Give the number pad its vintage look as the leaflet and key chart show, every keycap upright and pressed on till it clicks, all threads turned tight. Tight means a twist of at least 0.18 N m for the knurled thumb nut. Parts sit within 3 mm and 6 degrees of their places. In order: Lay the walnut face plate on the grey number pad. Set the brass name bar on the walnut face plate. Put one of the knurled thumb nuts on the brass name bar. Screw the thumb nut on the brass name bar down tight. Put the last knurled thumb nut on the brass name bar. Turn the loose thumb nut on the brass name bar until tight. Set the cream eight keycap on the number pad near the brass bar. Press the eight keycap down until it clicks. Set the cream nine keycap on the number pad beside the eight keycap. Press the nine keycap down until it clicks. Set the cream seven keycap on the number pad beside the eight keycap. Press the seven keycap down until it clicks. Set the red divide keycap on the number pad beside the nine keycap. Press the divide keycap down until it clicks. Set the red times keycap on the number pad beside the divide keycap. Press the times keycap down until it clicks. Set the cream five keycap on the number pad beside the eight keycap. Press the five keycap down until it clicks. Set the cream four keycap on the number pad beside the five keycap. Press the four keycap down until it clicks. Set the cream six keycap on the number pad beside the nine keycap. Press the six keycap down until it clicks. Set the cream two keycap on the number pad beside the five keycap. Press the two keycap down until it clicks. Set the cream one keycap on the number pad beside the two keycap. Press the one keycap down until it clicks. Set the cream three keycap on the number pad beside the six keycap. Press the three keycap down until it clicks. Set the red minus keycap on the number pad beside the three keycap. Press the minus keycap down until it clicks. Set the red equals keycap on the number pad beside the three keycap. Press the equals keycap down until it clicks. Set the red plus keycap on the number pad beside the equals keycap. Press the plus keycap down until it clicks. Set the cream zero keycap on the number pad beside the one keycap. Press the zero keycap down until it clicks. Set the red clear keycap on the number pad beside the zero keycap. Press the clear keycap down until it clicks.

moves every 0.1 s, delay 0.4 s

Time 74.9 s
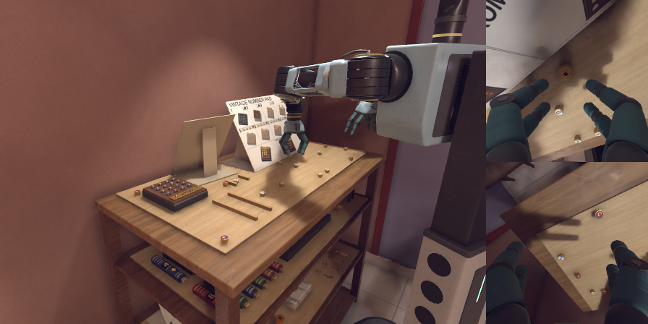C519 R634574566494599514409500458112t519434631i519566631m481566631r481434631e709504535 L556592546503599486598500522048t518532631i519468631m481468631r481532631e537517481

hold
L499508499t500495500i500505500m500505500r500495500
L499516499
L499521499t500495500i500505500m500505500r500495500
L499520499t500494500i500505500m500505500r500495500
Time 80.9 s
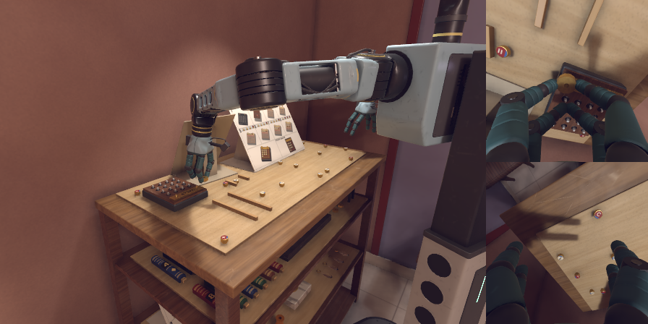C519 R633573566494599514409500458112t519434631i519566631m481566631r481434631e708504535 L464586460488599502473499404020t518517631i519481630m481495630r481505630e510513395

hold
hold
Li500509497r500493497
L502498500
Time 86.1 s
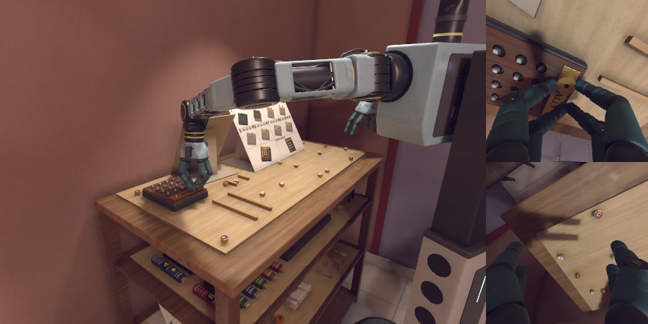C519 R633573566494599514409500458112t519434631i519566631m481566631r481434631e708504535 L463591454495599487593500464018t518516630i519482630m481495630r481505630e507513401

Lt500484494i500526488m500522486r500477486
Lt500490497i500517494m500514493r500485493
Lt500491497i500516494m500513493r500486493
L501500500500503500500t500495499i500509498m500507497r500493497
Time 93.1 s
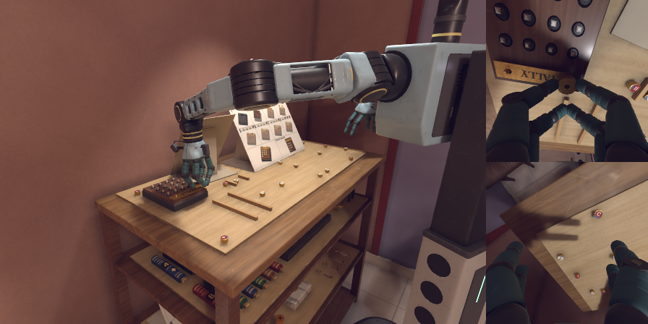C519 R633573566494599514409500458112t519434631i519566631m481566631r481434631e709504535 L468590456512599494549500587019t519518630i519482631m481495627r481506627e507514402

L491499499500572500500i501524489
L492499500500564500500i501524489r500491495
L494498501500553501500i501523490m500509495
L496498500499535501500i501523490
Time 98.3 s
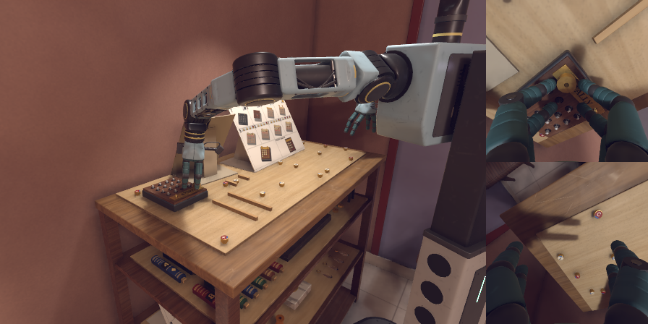C519 R633573566494599514409500458112t519434631i519566631m481566631r481434631e708504535 L460590457486599497520500402028t519522631i519478631m481478631r481522631e508511398

L502499506500550500500t500501500i500500499m500503500r500496500
L504499508500564500500t500492497i500515494m500512495r500489496
L505499508500570500500t500484493i500527487m500523488r500477489
L507499507500572500500t500477490i500536480m500531482r500470483
L508498506500573500500m500522486r500477486
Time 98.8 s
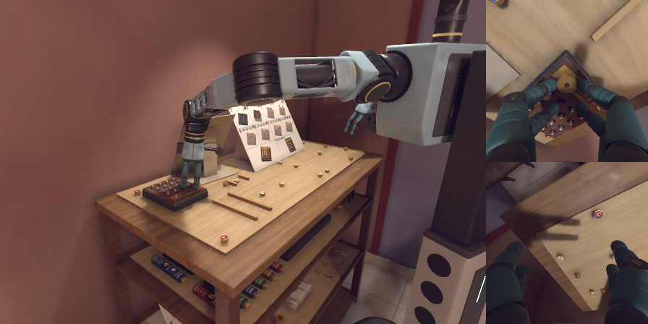C519 R633573566494599514409500458112t519434631i519566631m481566631r481434631e708504535 L460590457486599499507500400023t519519631i519480632m481483631r481519631e508510398

L510498505500573500500m500519489r500481489
L511498503501573500500i500534482m500517490
L511498501501573500500t499480491i500533482r500482490
L512498499500573500500
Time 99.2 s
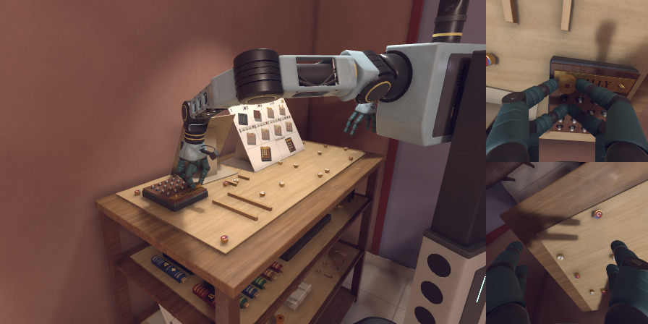C519 R633573566494599514409500458112t519434631i519566631m481566631r481434631e708504535 L461590460489599507446500416020t519518630i519482631m481495626r481507626e509509397

L511499497500573500500t500481492i500532484m500516491r500484491
L511499495500573500500i500531484m500515491
L510498493500573500500m500515492
L508499491500573500500t500482493i500530485r500485492
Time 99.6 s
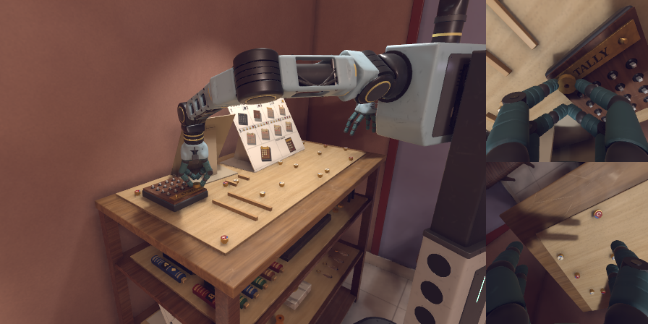C519 R633573566494599514409500458112t519434631i519566631m481566631r481434631e708504535 L464590462499599514400500492019t519517630i519482631m481496626r481506626e509509397

L507499490500573500500
L505498489500573500500
L503499489500573500500i500529486m500513492r500486492
L500499489500573500500t499482493i500528487m500513493
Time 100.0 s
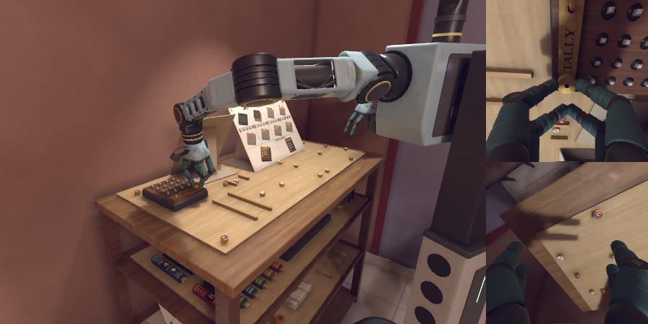C519 R633573566494599514409500458112t519434631i519566631m481566631r481434631e708504535 L467590461510599510426500568019t519518630i519482631m481496626r481506627e508511399

L498499489500573500500t499483493i500527487r500487493
L497499490500573500500m500512493
L495499491500573500500
L494498493500573500500
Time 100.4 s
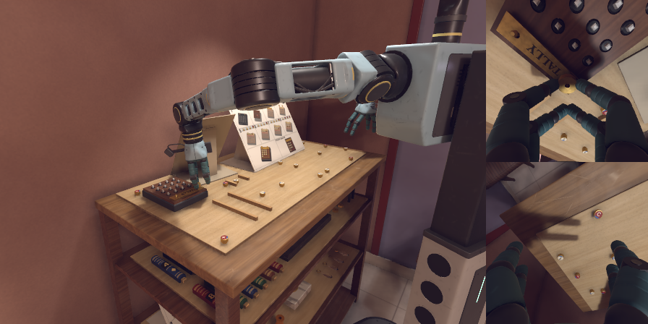C519 R633573566494599514409500458112t519434631i519566631m481566631r481434631e708504535 L469590458514599501490500599019t519518630i519483631m481496626r481506627e508513401

L492498495500573500500
L492499496500573500500
L491499498500573500500
L492499500500571500500
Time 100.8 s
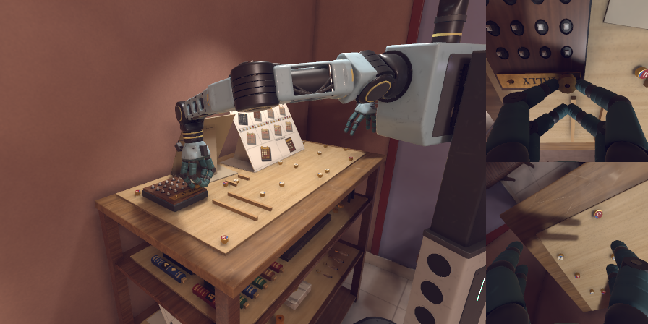C519 R633573566494599514409500458112t519434631i519566631m481566631r481434631e708504535 L467590455509599490573500568019t518518630i519483631m481496626r481507627e507514401

L493498502500564500500
L495498502500553500500
L497498501500535500500
hold
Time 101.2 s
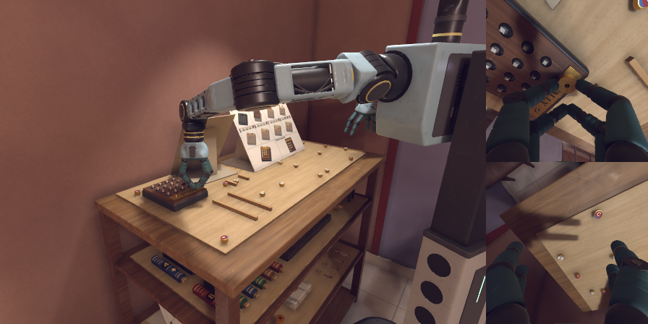C519 R633573566494599514409500458112t519434631i519566631m481566631r481434631e708504535 L464590453499599486600500492019t518518630i519483631m481496626r481507627e508514401

Lt500484494i500527488m500511494r500488494
hold
hold
Li500527487
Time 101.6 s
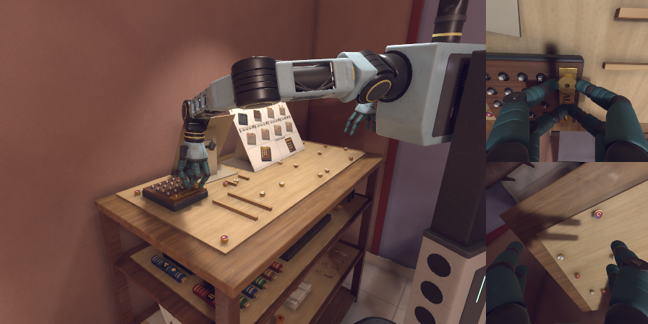C519 R633573566494599514409500458112t519434631i519566631m481566631r481434631e708504535 L461590455491599490576500435019t518518630i519482631m481496626r481507627e508512400

L501499499500502500500t500492497i500514495m500506497r500494497
L500499500500507500500t500501500i500501500m500499500r500500499
L500499500500510500500t500502500i500498500m500498500r500502500
L500499500500509500500t500504500i500496500m500496500r500504500
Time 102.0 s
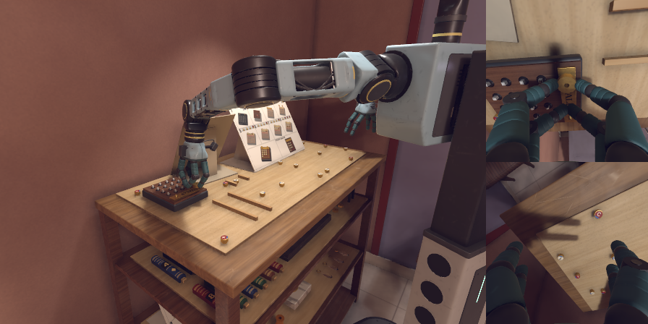C519 R633573566494599514409500458112t519434631i519566631m481566631r481434631e708504535 L461590455490599490571500430019t519517630i519482631m481496626r481507627e508512399

L501499499500502500500r500503500
L502499499500491500500t500501500m500498500
L504499497500473500500t500499500m500493501r500505501
L507499496500454500500t500500501m500490503r500508503
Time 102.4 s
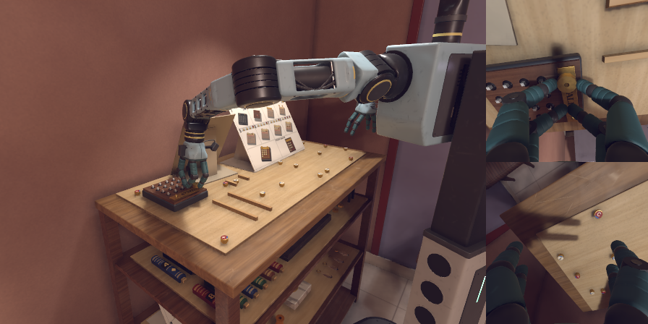C519 R633573566494599514409500458112t519434631i519566631m481566631r481434631e708504535 L461590455490599491566500425023t519519630i519480632m481494627r481509627e508512399

L509499496500439501500i500500499m500489503r500509503
L511499497500431501500m500492503r500507503
L511499498500428501500m500495502r500505502
L512499500500427500500m500497501
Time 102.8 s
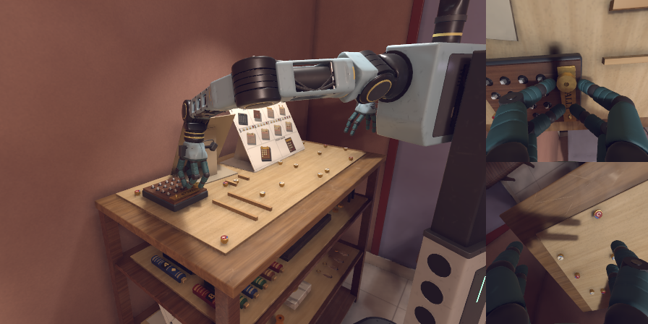C519 R633573566494599514409500458112t519434631i519566631m481566631r481434631e708504535 L461590454491599490572500431027t519521630i519477632m481491627r481511627e508512400

L511499502500426500500m500498501
L511499504500426500500
L509499506500426500500r500501500
L508499507500427500500m500499500
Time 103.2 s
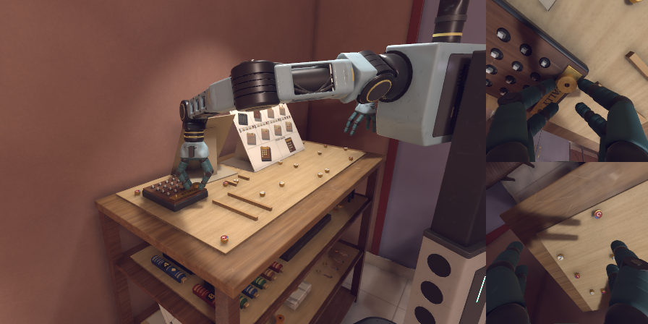C519 R633573566494599514409500458112t519434631i519566631m481566631r481434631e708504535 L465590453500599486600500506028t519522631i519478631m481480630r481520631e508514401

L506499508500427500500
L504499508500427500500
L502499509500426500500
L500499509500426500500
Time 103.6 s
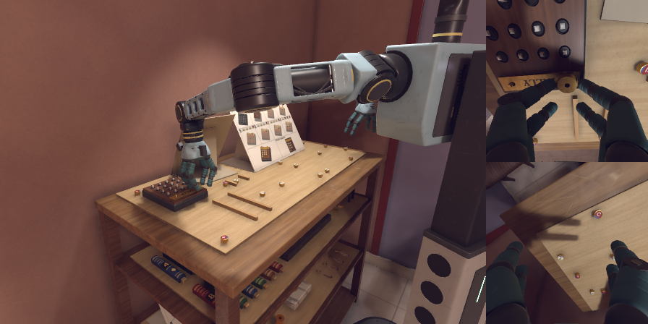C519 R633573566494599514409500458112t519434631i519566631m481566631r481434631e708504535 L468590455511599491563500578028t519522631i519478631m481478631r481521631e507515402

L498499509500427500500
L496499508500427500500
L494499507500427500500
L492499505500426501500
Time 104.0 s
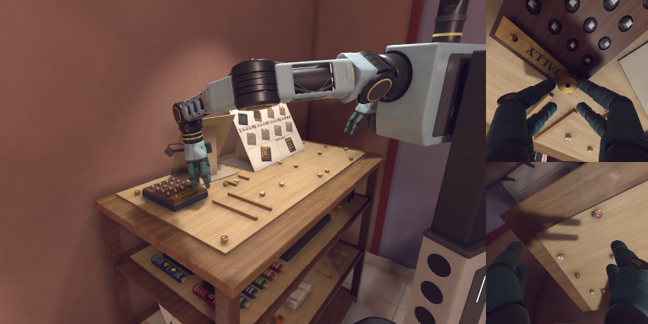C519 R633573566494599514409500458112t519434631i519566631m481566631r481434631e708504535 L469590458514599502485500599028t519522631i519478631m481478631r481522631e508513401

L492499503500426501500
L491499501501426501500
Re499500501 L491498499501427500500e502499496
L491498497501427500500
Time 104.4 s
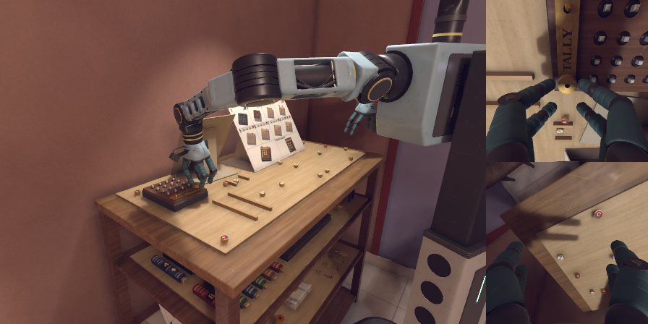C519 R633573566494599514409500458112t519434631i519566631m481566631r481434631e708504535 L467590461508599511417500556028t519522631i519478631m481478631r481522631e508511399

L492498495501427500500
L493499493500426500500
L495499492500426500500
L497499491500426500500
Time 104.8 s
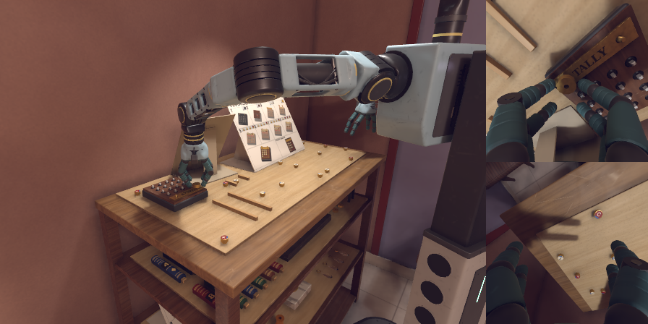C519 R633573566494599514409500458112t519434631i519566631m481566631r481434631e708504535 L463590462496599513403500476028t519522631i519478631m481478631r481522631e509509397

L499499491500431501500
L500499491500440501500
L501499493500456501500
L501499495500474500500
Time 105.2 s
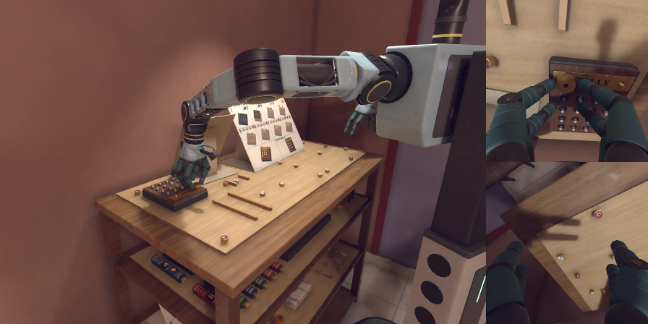C519 R633573566494599514409500458112t519434631i519566631m481566631r481434631e708504535 L460590460488599507452500412028t519522631i519478631m481478631r481522631e509509397

hold
hold
hold
hold
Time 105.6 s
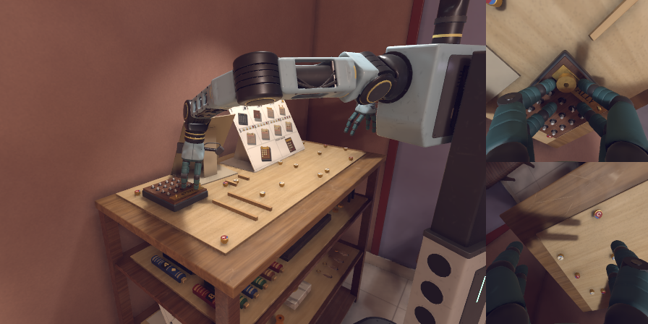C519 R633573566494599514409500458112t519434631i519566631m481566631r481434631e708504535 L460590457486599498514500401028t519522631i519478631m481478631r481522631e508510398

L501500501501505501500t500495500i500504500m500505500r500495500
L501500502501512501500
L502500504500531501500t500495500i500504500r500495500
L502499507500550500500t500499500i500500501m500501500r500499500
L503499508500564500500t500491497i500513496m500512496r500488496
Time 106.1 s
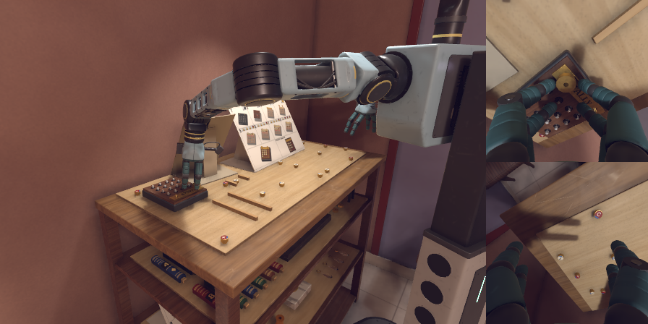C519 R633573566494599514409500458112t519434631i519566631m481566631r481434631e708504535 L460590457487599497520500402028t519522631i519478631m481478631r481522631e508511398

L504499509500570500500t500483493i500525489m500523489r500477489
L506499508500572500500t500479490i500531484m500528485r500472485
L508499507500572501500t499482492i500527487m500517491r500483490
L510499505500573501500i500525489m500512494r500488494
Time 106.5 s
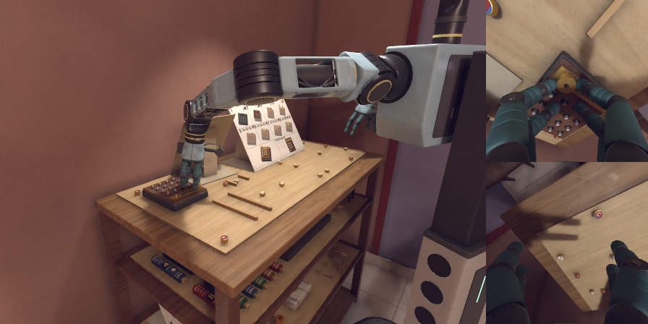C519 R633573566494599514409500458112t519434631i519566631m481566631r481434631e708504535 L460590458486599501492500400023t519518632i519479631m481482631r481517631e509510398

L511499504500573501500t499484494i500524490m500511495r500489495
L512499502500573500500i500523490m500510495r500490495
L512499500500573500500t500485495i500522491m500509496r500490496
L512499497500573500500i500521491m500508496r500491496
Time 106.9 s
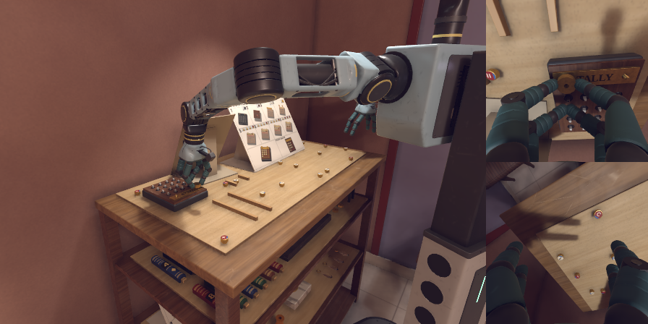C519 R633573566494599514409500458112t519434631i519566631m481566631r481434631e708504535 L461591461491599511423500436019t519517630i519481631m481494626r481505626e509509397

L511499495500573500500t500486495i500520492m500507497r500492497
L510499493500573500500t500487495i500519493m500506497r500494497
L509499492500573501500t500488496i500517494m500505498r500495498
L507499491500573501500i500516494m500504498r500496498
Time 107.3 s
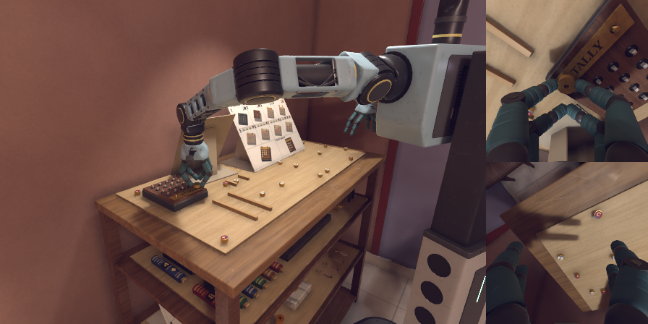C519 R633573566494599514409500458112t519434631i519566631m481566631r481434631e708504535 L465591462502599514401500513019t518517631i519481631m481494627r481506627e509510398

L505499490500573500500t500489497i500515495m500503499r500497499
L503499489499573500500
L501499489499573500500t500490497i500514495m500502499r500498499
L499499489499573500500i500513496m500501500
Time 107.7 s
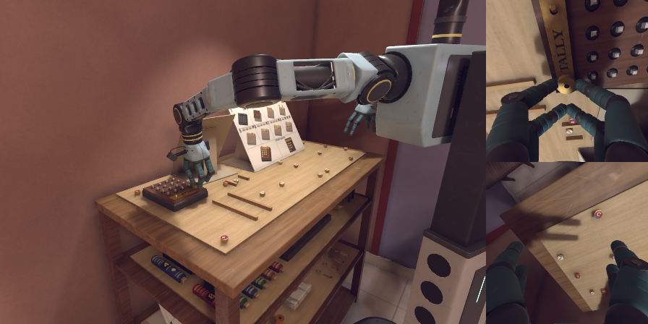C519 R633573566494599514409500458112t519434631i519566631m481566631r481434631e708504535 L468591460511599509442499581020t518517631i519481631m481494627r481506627e508512399

L497499490500573500500t500491497i499511496m500500501r500500499
L495499491500573500500t500492497m500499500r500501500
L493499492500573500500i499510497m500499500r500502500
L492499494500572501500t500493498i499509497m500499500r500502501
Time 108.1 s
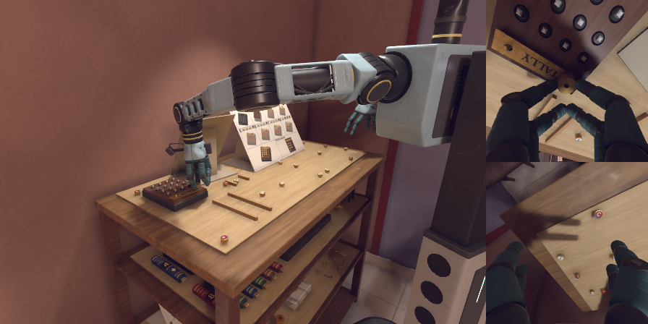C519 R633573566494599514409500458112t519434631i519566631m481566631r481434631e708504535 L469591457513599497521500598020t518517631i519481631m481493627r481506628e508514401

L491499496500572501500t500492498i499511497m500501500r500499500
L491499498499573501500t500490497i499514495m500504499r500496499
L491499500499571500500t500489496i499515495m500504498
L492499502499564500500t500490497i499513496m500502499r500498499
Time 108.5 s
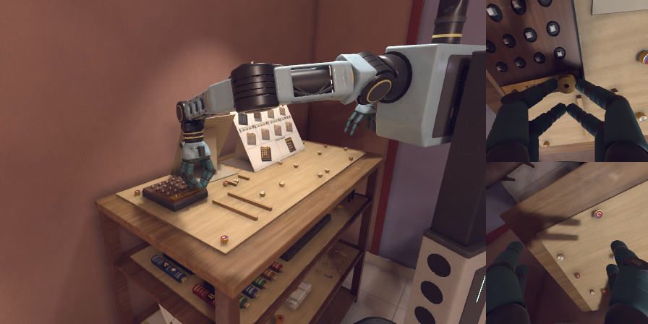C519 R633573566494599514409500458112t519434631i519566631m481566631r481434631e708504535 L467591454507599489586500551020t519518631i519481631m481492628r481507628e507515401

L494499502500553500500t500492497i499512496m500501500r500499500
L496499502500535500500i499511496m500499500r500501500
hold
Lt500493498i499510497m500499500r500501500
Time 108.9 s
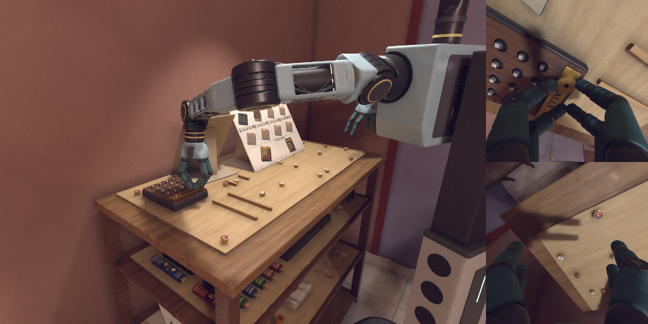C519 R634573566494599514409500458112t519434631i519566631m481566631r481434631e708504535 L463591454496599487596501472020t519517631i519481631m481493628r481507628e508514400

Lt500492498i499512497m500501500r500499500
Lt500491497i499513495m500503499r500497499
Lt499490497i499514495
L500499499500502501500t500495499i500507498m500501500r500499500
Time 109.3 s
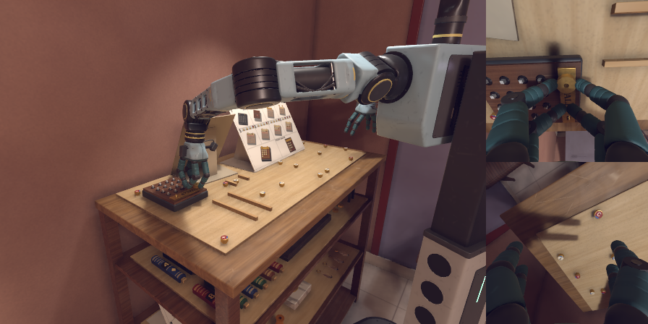C519 R634573566494599514409500458112t519434631i519566631m481566631r481434631e708504535 L461591455490599490573500431020t519517631i519481631m481492628r481507628e508513400

L500499500500507501500t500500499i500499500m500499500r500501500
L500499500500510500500t500502500i500497500m500497500r500503500
L500499500500509500500t500504500i500495500m500495500r500505500
L500499499500501500500t500504500m500495500r500505500
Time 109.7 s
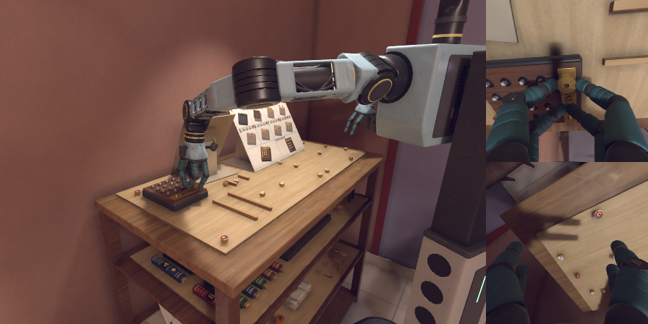C519 R633573566494599514409500458112t519434631i519566631m481566631r481434631e708504535 L461591455490599490571500430020t519518631i519481631m481493628r481507628e508513400

L502497499501490500500i500498500
L504496497501473500500t500501500i500501500m500493502r500507502
L507496496501454500500m500493502r500508502
L509497496500439500500t499499500m500493503r500508503
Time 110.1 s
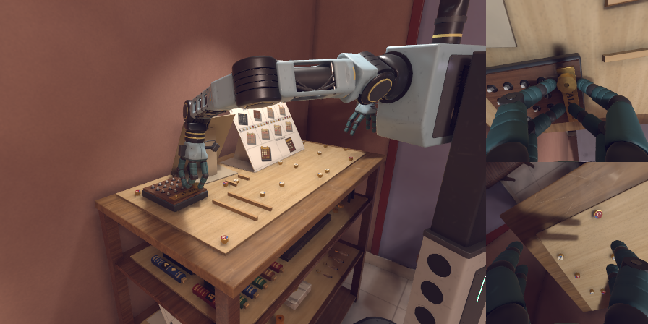C519 R633573566494599514409500458112t519434631i519566631m481566631r481434631e708504535 L461590455489599491564500424027t519521631i519478631m481490628r481510628e508512399

L511497496500431500500m500495502r500506502
L512497498500428500500m500496501
L512497500500427500500
L511497502500427500500
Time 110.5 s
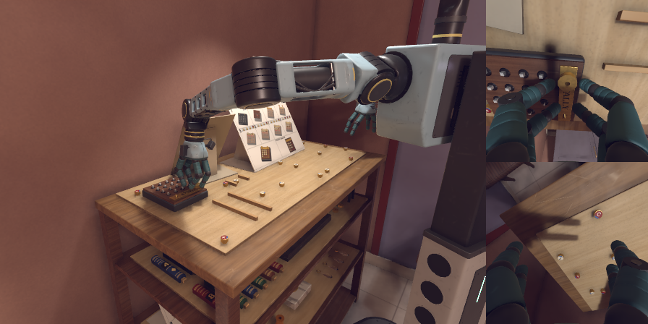C519 R633573566494599514409500458112t519434631i519566631m481566631r481434631e708504535 L462590454492599489586501449029t519523631i519477631m481483630r481517630e508512399

L510497504500427500500r500501500
L509497506501427500500
L508497507501426500500
L506497508501426500500
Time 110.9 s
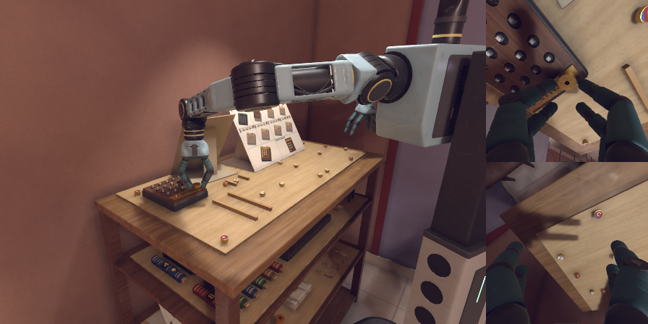C519 R633573566494599514409500458112t519434631i519566631m481566631r481434631e708504535 L465589454502599487599500516028t518522631i519478631m481479631r481521631e508514401

L504497509500426500500
L502497509500427499500
L500497510500427499500
L498498509501427500500
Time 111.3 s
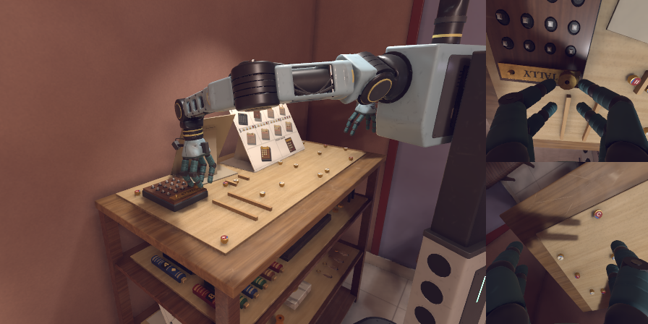C519 R633573566494599514409500458112t519434631i519566631m481566631r481434631e708504535 L468588456512599494545500589028t518522631i519478631m481478631r481522631e508514401

L496499508501426500500
L494499506501426500500
L493499505501426500500
L492498503500427500500
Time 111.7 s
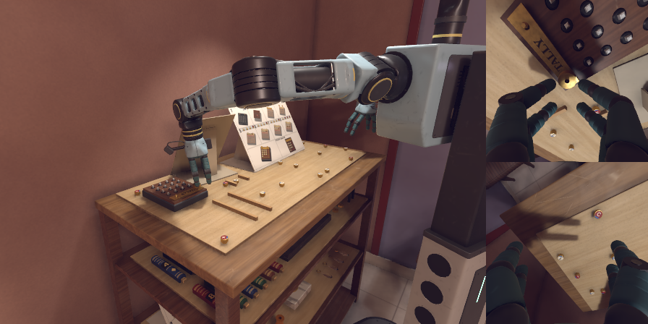C519 R633573566494599514409500458112t519434631i519566631m481566631r481434631e708504535 L468588459513599505465500594028t518522631i519478631m481478631r481522631e508512400

L492499501500427500500
L491499499501427500500
L492499497501426500500
L492499495501426500500
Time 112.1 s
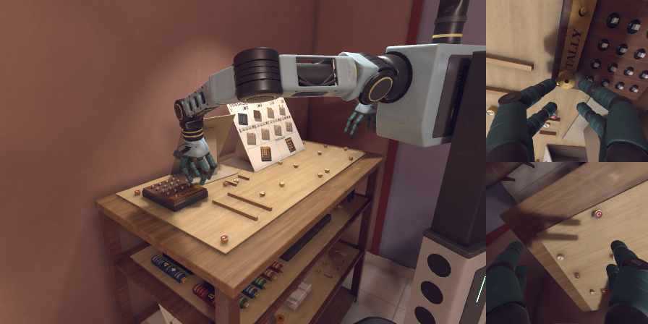C519 R633573566494599514409500458112t519434631i519566631m481566631r481434631e708504535 L466588462504599513407499537028t518522631i519478631m481478631r481522631e509509398

L493499493501426500500
L494499492501427500500
L496499491501427500500
L498500490500431500500
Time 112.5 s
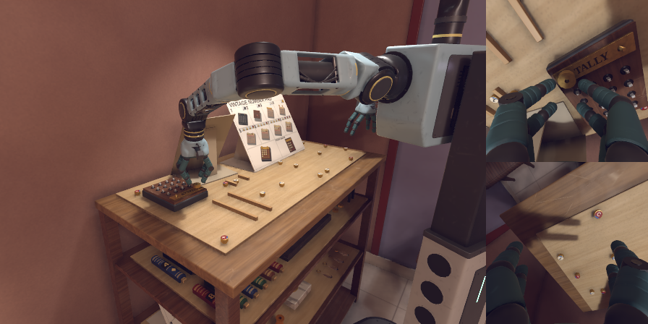C519 R633573566494599514409500458112t519434631i519566631m481566631r481434631e708504535 L462588462493599513410500457028t518522631i519478631m481478631r481522631e509507397

L500501491500440500500
L501501493500455500500
hold
L502500498500488501500
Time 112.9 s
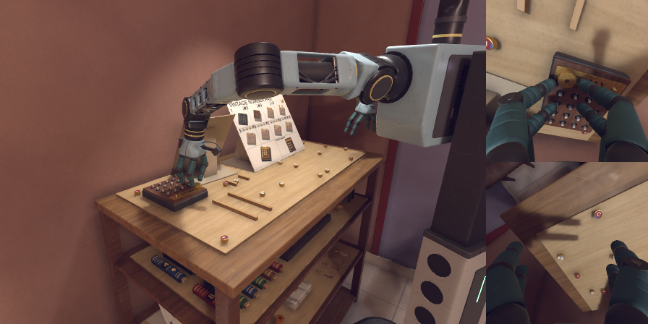C519 R633573566494599514409500458112t519434631i519566631m481566631r481434631e708504535 L460588459486599505471500404028t518522631i519478631m481478631r481522631e509507397

hold
hold
L501499499
hold
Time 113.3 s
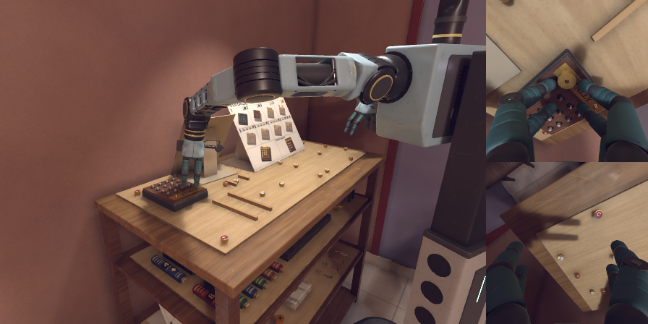C519 R633573566494599514409500458112t519434631i519566631m481566631r481434631e708504535 L460588457486599498518500402028t518522631i519478631m481478631r481522631e508509398

hold
hold
L501498499
hold
hold
L501499499
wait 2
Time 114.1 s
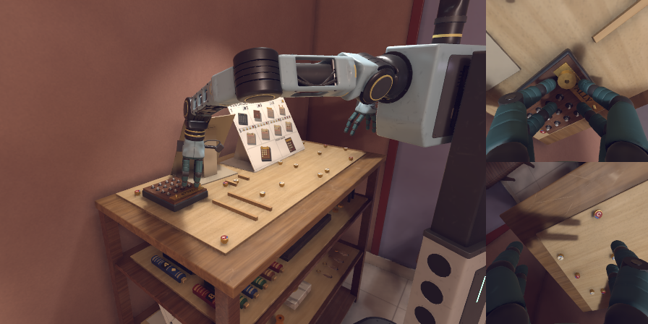C519 R633573566494599514409500458112t519434631i519566631m481566631r481434631e708504535 L460588457486599497520500402028t518522631i519478631m481478631r481522631e508509398

L501499499500501499500t500494500i500505500m500505500r500495500
L502500499500502499500
L502499499500502499500t500494500i500505500r500495500
L502499500500503500500t500494500i500505500m500505500r500495500
L501499500t500494500i500505500m500505500r500495500
L501499500500503500500t500494500i500506500r500495500
Lt500494499i500506499m500505500r500495500
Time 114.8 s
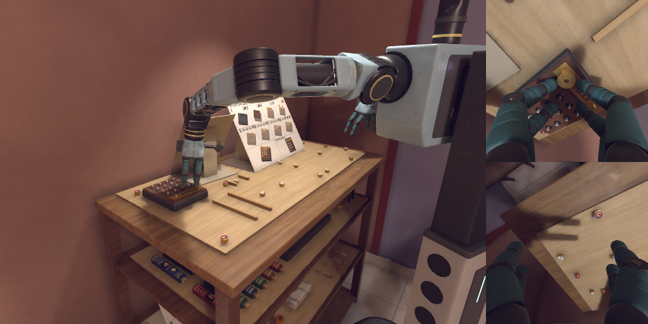C519 R633573566494599514409500458112t519434631i519566631m481566631r481434631e708504535 L460588457486599497519500402021t518518631i519481631m481481631r481519631e508509398

L501500500500503500500t500493499i500506499m500505500r500495500
L501501501500507500500t500498499i500501499m500505500r500495500
L501502502500514500500m500505500r500495500
L502502505500533500500t500499499m500505500r500495500
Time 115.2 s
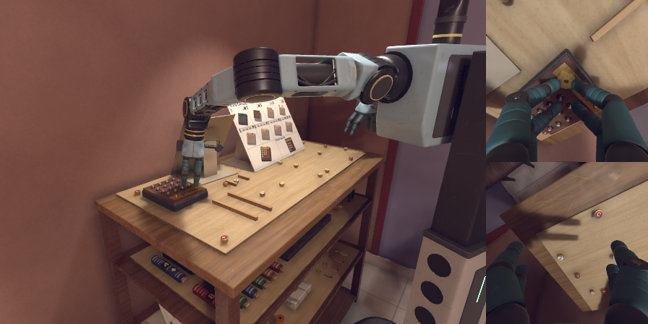C519 R633573566494599514409500458112t519434631i519566631m481566631r481434631e708504535 L460588457486599498516500401011t518512632i519485632m481486631r481514631e508509398

L502502507501553500500i500501500m500505500r500496500
L504501509501568500500t500491496i500513495m500511494r500489494
L505501509501574500500t500483492i500525488m500522486r500477486
L507501508501577500500t500476487i500533479m500530478r500469477
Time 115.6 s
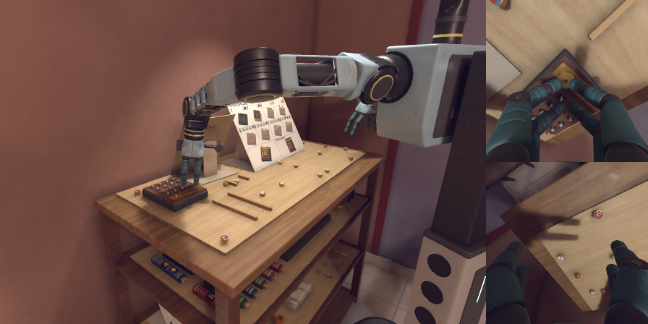C519 R633573566494599514409500458112t519434631i519566631m481566631r481434631e708504535 L460588457486599498509500400008t518511631i519486631m481491631r481508631e508509398

L509501507501577500500
L511501505501578500500r500471479
L512501503501577500500
L513501500501577500500
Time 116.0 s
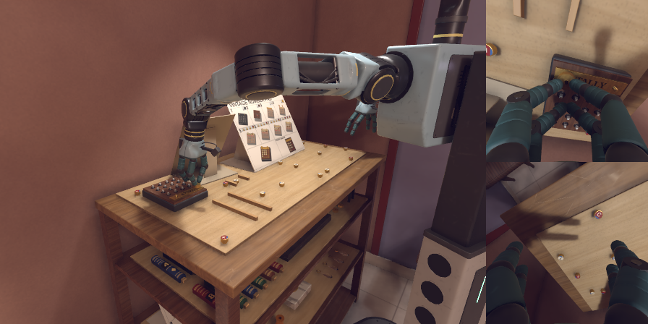C519 R634573566494599514409500458112t519434631i519566631m481566631r481434631e708504535 L461588460489599507447500415007t519510631i519487631m481494630r481505631e509507397

L513501498501578500500
L512501495501578500500
L512501493501578500500
L510501491501577499500
